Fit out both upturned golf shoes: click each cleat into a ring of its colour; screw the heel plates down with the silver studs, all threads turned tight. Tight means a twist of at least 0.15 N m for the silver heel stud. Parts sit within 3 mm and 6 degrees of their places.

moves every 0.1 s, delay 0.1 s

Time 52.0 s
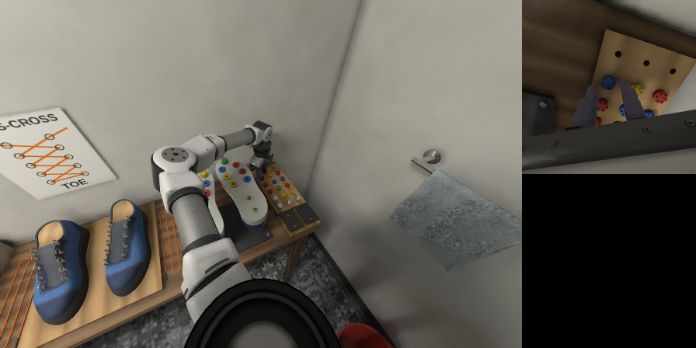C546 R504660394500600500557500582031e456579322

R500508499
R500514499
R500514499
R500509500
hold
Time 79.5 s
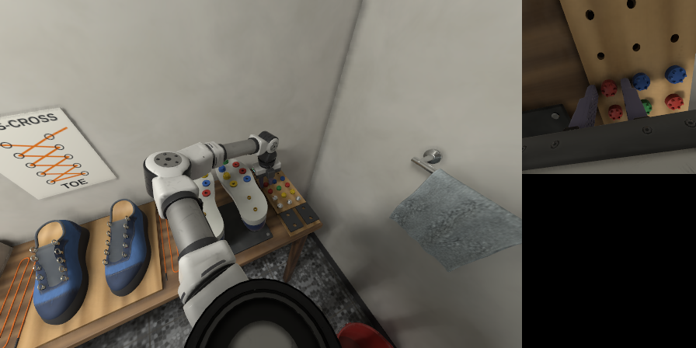C546 R509665384500600500590500543033e452580320

hold
hold
hold
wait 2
R500490500
R500478500
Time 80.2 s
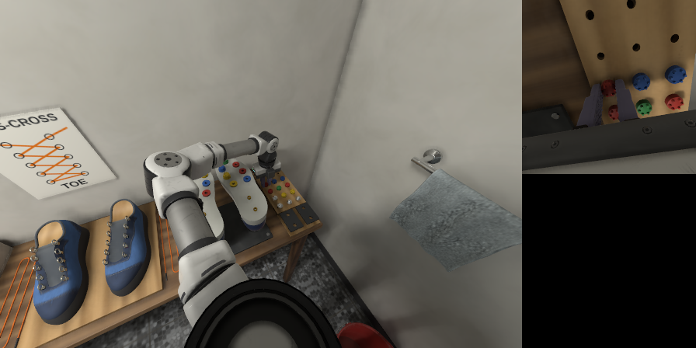C546 R509665384500600500590500543019e452580320

R500465500
R500456500
R500449500
R499446500
R496445499
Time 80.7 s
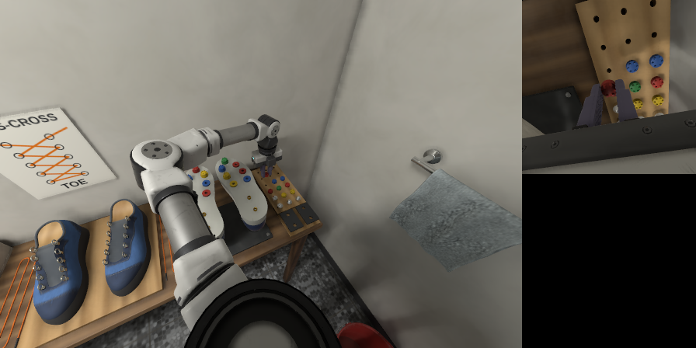C546 R509646384500600500590500543019e451570318

R492447498
R483451495
R472458492
R460473489
R453488488
